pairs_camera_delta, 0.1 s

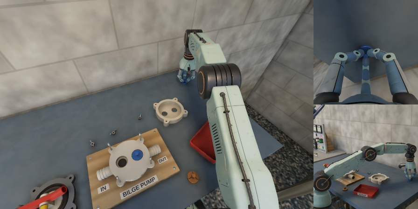R 171 -153 853, 0 65 76, -83 -43 36, 10, tips 0 -13 146, 11 6 146, -12 7 146. Base. Camera 546, 0 -68 -73

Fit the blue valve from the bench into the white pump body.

position x=+0 y=-1 z=-1 grip=-10 thumb thumb_x=+0 thumb_y=+5 thumb_z=-2 index index_x=-7 index_y=-4 index_z=-3 middle middle_x=+6 middle_y=-4 middle_z=-3 | base forward=+0 left=+0 turn_left=+0.0
